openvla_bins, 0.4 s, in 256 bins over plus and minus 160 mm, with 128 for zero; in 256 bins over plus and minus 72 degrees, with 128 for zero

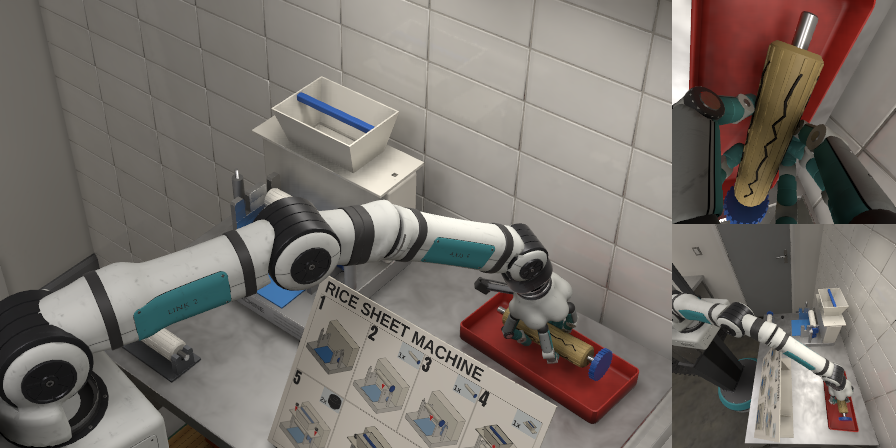R 370 178 1904, 36 53 77, 91 -39 -15, 30, tips 0 -49 146, 13 -1 149, 5 5 145, -3 11 148, -45 -17 146. Base. Camera 1438, -3 -76 -65

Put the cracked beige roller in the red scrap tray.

128 142 139 128 128 128 43 128 128 128 128 128 128 128 128 128 128 128 128 128 128 128 128 128 128
